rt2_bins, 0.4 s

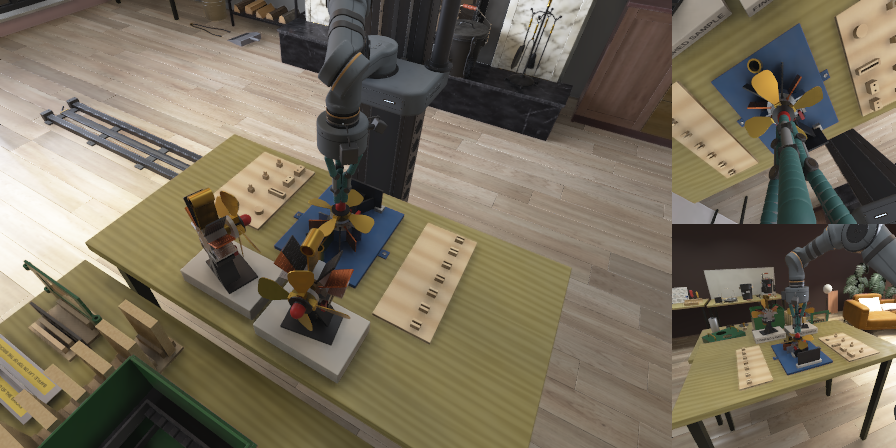R 601 198 132, 0 0 -100, 23 -97 0, 3. Base. Camera 1177 529 745, -59 -35 -73, -52 85 1

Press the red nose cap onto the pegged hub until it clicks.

0 128 128 120 128 128 128 242 128 128 128
